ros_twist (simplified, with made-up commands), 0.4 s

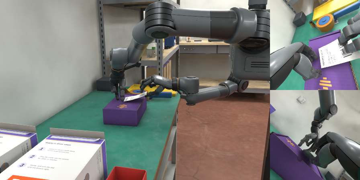R 502 -18 876, 79 2 -61, 60 19 78, 15, tips 16 30 123, 25 62 124, 6 62 125, -13 41 66. L 610 23 855, -10 15 -98, -53 83 18, 36, tips 17 -21 123, 26 -74 125, 6 -74 125, -13 -40 66. Base. Camera 208 1071 1199, 29 -92 -27, -96 -29 -3

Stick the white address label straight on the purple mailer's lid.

right_twist: {linear: {x: 0.055, y: -0.077, z: 0.004}, angular: {x: 0.16, y: 0.60, z: 0.02}}
right_gripper: {position: 0.015}
right_thumb: {thumb_x: 0.000, thumb_y: 0.000, thumb_z: 0.000}
right_index: {index_x: 0.000, index_y: 0.000, index_z: 0.000}
right_middle: {middle_x: 0.000, middle_y: 0.000, middle_z: 0.000}
right_ring: {ring_x: 0.000, ring_y: 0.000, ring_z: 0.000}
left_twist: {linear: {x: 0.000, y: 0.000, z: 0.000}, angular: {x: 0.00, y: 0.00, z: 0.00}}
left_gripper: {position: 0.038}
left_thumb: {thumb_x: 0.000, thumb_y: 0.000, thumb_z: 0.000}
left_index: {index_x: 0.000, index_y: 0.003, index_z: -0.001}
left_middle: {middle_x: 0.000, middle_y: 0.002, middle_z: 0.000}
left_ring: {ring_x: 0.000, ring_y: 0.000, ring_z: 0.000}
cmd_vel: {linear: {x: 0.000, y: 0.000}, angular: {z: 0.000}}
